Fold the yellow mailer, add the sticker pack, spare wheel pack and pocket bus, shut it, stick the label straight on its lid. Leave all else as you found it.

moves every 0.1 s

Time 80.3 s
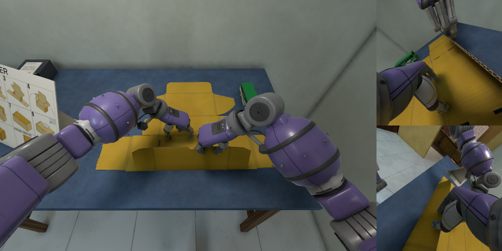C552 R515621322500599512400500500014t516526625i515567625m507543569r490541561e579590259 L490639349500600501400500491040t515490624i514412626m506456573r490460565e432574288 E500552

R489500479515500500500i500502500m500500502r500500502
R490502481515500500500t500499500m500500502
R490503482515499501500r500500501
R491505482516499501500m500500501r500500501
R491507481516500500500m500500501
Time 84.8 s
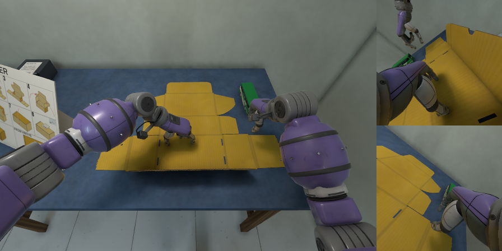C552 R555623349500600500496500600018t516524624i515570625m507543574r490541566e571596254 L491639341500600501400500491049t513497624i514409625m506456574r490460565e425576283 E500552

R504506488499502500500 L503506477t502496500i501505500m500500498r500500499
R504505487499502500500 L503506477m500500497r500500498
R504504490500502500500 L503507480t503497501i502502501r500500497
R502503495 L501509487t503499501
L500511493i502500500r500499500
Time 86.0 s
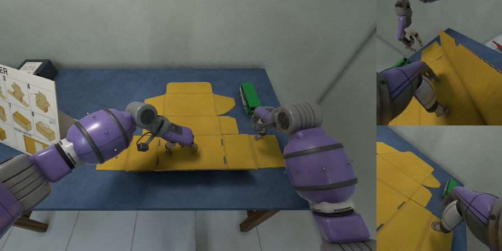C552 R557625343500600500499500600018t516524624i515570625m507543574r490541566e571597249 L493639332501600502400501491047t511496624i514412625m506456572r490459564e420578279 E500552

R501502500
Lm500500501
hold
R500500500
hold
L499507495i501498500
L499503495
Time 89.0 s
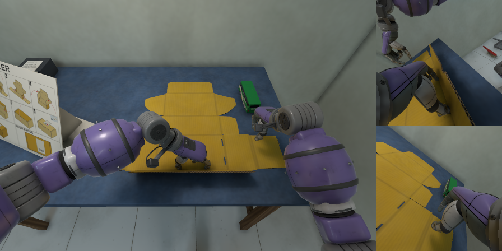C552 R557625343500600500499500600018t516524624i515570625m507543574r490541566e572597248 L502638316500600500400500500049t515497624i515409625m506456574r490460566e420580276 E500552

B490500500
B490500500
B490500500
B490500500
B490500500
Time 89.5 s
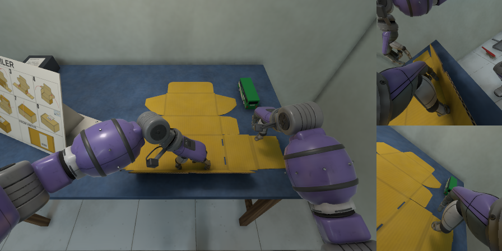C552 R557625343500600500499500600018t516524624i515570625m507543574r490541566e572597248 L502638316500600500400500500049t515497624i515409625m506456574r490460566e420580276 E500552

B492500500
B493500500
B494500500
B495500501
B496500501
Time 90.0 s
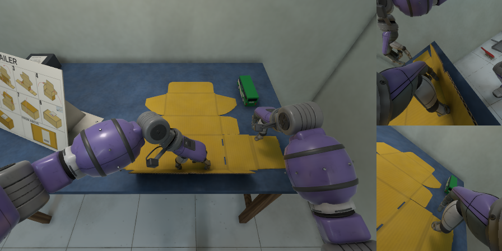C552 R557625343500600500499500600018t516524624i515570625m507543574r490541566e572597248 L502638316500600500400500500049t515497624i515409625m506456574r490460566e420580276 E500552

hold
Lt501500501
B498500499
B494500500
B492500500
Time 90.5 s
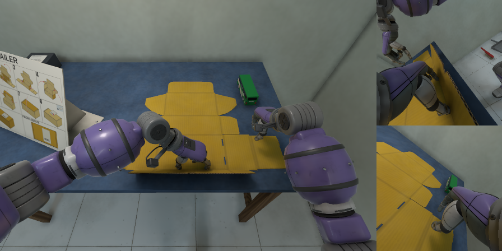C552 R557626343500600500499500600018t516524624i515570625m507543574r490541566e572597247 L502638316500600500400500500049t515497625i515409625m506456574r490460566e420580276 E500552

B491500500
B492500500
Lt501500499 B494500500
hold
hold
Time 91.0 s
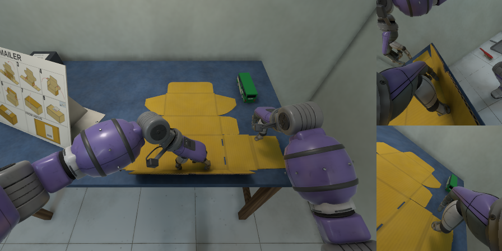C552 R557625343500600500499500600018t516524624i515570625m507543574r490541566e572597248 L502638316500600500400500500049t515497624i515409625m506456574r490460566e420580277 E500552

hold
hold
hold
hold
R499503509500501500500 L494495515
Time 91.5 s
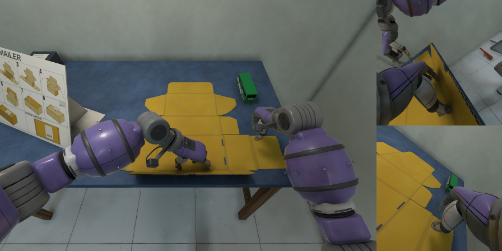C552 R557625343500600500499500600018t516524624i515570625m507543574r490541566e572597248 L502638316500600500400500500049t516497624i515409625m506456574r490460566e420580276 E500552

R498506519500503500500 L489491530
R497508523500503500500 L486495536500498500500
R497508522500503500500 L485500536500496500500
R497507522500503500500 L485501535500496500500
R497507522501503500500 L485501535500496500500
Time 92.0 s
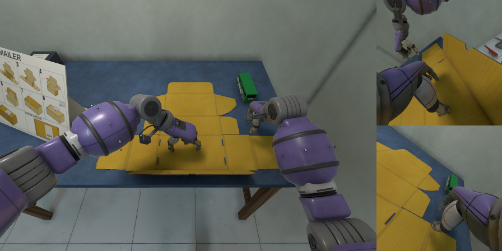C552 R556629354500600500505500600018t516524624i515570625m507543574r490541566e567595258 L495636335500600499400500495049t516497624i515409625m506456574r490460566e424576282 E500552

R498507522501504500500 L485501536501496500500
R498507521 L486502533501496500500
R498504513500502499500 L491506521
L497511507
L500513500
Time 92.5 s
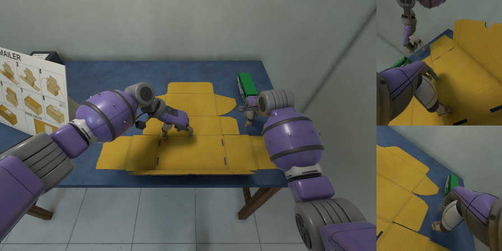C552 R555632362500600500509500600018t516524624i515570625m507543574r490541566e563593265 L489639348500600500400500490049t516497624i515409625m506456574r490460566e430573287 E500552

L500513499
L499512499500499501500t499499500
Lt499499501i499499500
Lt499498501
Lt499498501
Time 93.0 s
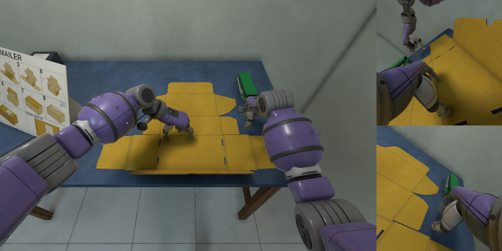C552 R555632362500600500509500600018t516524624i515570625m507543574r490541566e563593265 L490639349501600500401501490050t516499624i516411625m506456574r490460566e431574288 E500552

L498512499
Lt498497501i498497501
R500500503 Li498497500
Lt498496500
R500500503 Li498496499
Lt498496500
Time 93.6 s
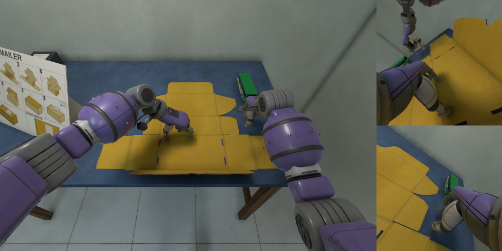C552 R555632363500600500510500600018t516524624i515570625m507543574r490541566e563593266 L490639349501600500401501490050t515499624i515411625m506456574r490460566e431574288 E500552

Li498496500
Lt498495500i498496500
R500502501
R500505501 Li498495499
R500509501500501500500
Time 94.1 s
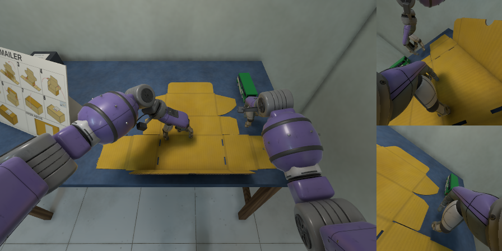C552 R555633363500600500509500600018t516524624i515570625m507543574r490541566e563593265 L490639349501600500401501490050t515498624i515410626m506456574r490460566e431574288 E500552

R498513501501502500500
R496515501501503500500
R496516501501503500500e502500498 Lt498495501
R496512502500503500500e505499500
R496506502500503500500e500500501
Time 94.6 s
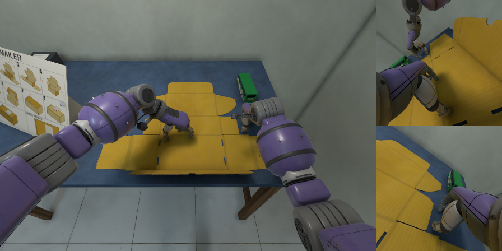C552 R553640363500600501514499599018t516524624i515570625m507543574r490541566e562594264 L490639349500600500401500489051t516498624i514408625m506456574r490460566e431574288 E500552

R493502501500503500500e496501500 Lt497494500
R492501501500504500500e497500500
R495501501e499500501 Li500499500
R498501502500501500500t500499500 Lt497494500
hold
Lt496493500i500500501
